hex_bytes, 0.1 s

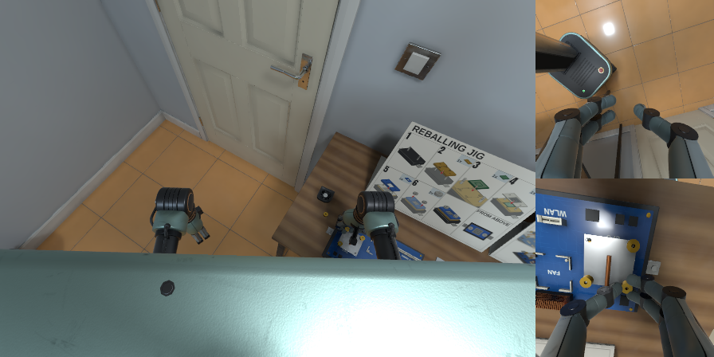R 270 824 211, 1 100 -1, -93 1 36, 5, tips 0 -12 145, 12 10 146, -12 10 146. L -224 790 199, -3 100 -3, -62 1 78, 24, tips 0 21 145, 12 -20 147, -12 -20 146. Base. Camera 872, 0 90 44, 100 0 0

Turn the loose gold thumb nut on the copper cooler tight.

8067FE8007F97FDAB5FFF800800800800800800800800800800800800800800800CF4800800800800800800800800800800800800
